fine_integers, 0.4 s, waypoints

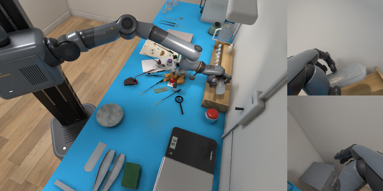R 512 -191 280, 43 74 -52, 85 -53 -5, 96, tips 17 -13 122, 29 106 123, 6 107 125, -18 107 121. L 439 895 114, 44 40 -80, -39 -72 -57, 19, tips 17 -22 108, 26 -71 109, 6 -44 68, -13 -41 60. Camera 777 290 774, -54 24 -81, 41 91 0
51172,-19059,27970,-20841,-11182,-11334,9600,1685,-1273,12193,2906,10599,12349,560,10702,12460,-1797,10682,12107,43855,89542,11360,-24648,7141,-4508,1871,1735,-2205,10755,2614,-7070,10905,560,-4382,6806,-1332,-4114,6017

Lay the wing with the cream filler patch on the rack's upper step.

51171,-19106,27951,-20840,-11178,-11333,9600,1682,-1267,12195,2905,10593,12350,560,10697,12462,-1797,10676,12109,44332,90425,10125,-24922,7288,-4503,1567,1746,-2414,10752,2617,-6888,10858,560,-4381,6816,-1343,-4111,6027
